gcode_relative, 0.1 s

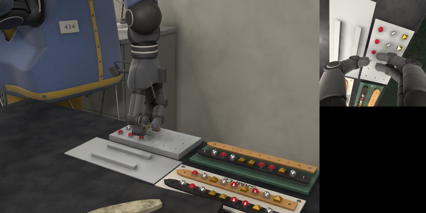R 687 -207 40, 2 0 -100, -39 92 -1, 13, tips 0 -19 159, 15 17 160, -15 17 160. Base. Camera 1312 -801 396, -66 68 -32, 72 70 0

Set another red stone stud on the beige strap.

G91 G1 X-2.5 Y-0.2 Z-0.8 A0.0 B0.0 C0.0 S13.0
